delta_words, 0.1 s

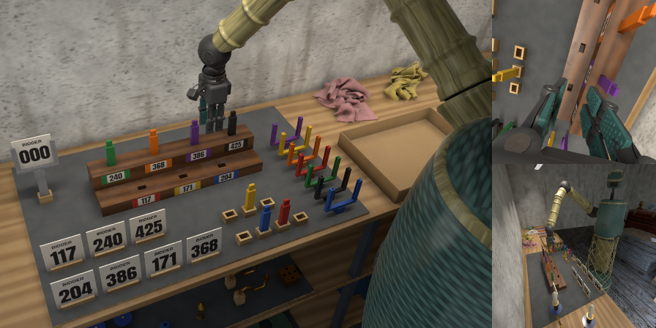R -30 888 1185, -1 100 1, -46 -1 89, 32. Base. Camera 1121, 5 66 75, 100 -8 0

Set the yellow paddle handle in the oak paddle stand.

R right 35 down 15 near 39 tipaway 0 B500500500
